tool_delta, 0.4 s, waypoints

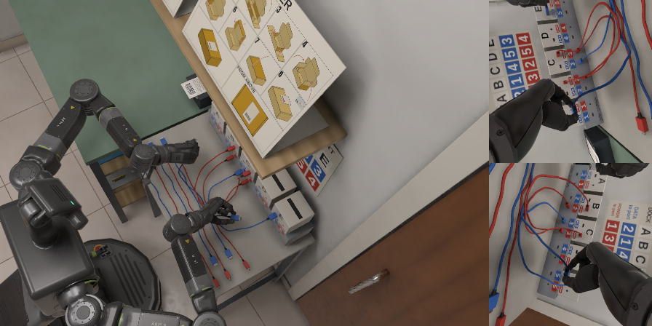R 74 1416 449, 82 56 -13, 16 0 99, 5, tips 15 34 125, 15 62 126, 7 45 65, -10 42 58, -21 41 52. L -68 1408 703, 27 56 79, -95 0 33, 5, tips 15 -32 125, 15 -60 126, 7 -44 65, -10 -42 58, -22 -41 52. Base. Camera 1544, 8 91 41, 100 -8 0

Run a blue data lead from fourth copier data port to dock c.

R508523488469500479495t502516495i502485495m500500499r500501499l500501499 L516443458530501519495t501489497i502512497m500500499r500500500l501501500 B500500500
